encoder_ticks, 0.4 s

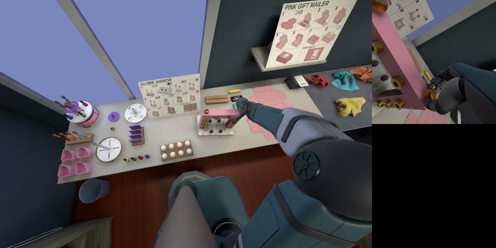R joints -63 34 109 -4 -31, 332 528 273, 34 -1 -94, 4 100 1, 20, tips 13 29 124, 24 64 125, 7 64 124. Torso joints 766. Base. Head 80 67. Camera -50 230 913, 7 38 -92, 99 -17 0
1329,2431,3283,2003,1695,20,13,29,124,24,64,125,7,64,124,766,0,0,2048,2960,2810

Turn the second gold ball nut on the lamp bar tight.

1351,2439,3246,2083,2003,3,20,57,114,22,51,121,5,52,119,766,0,0,2048,2959,2810
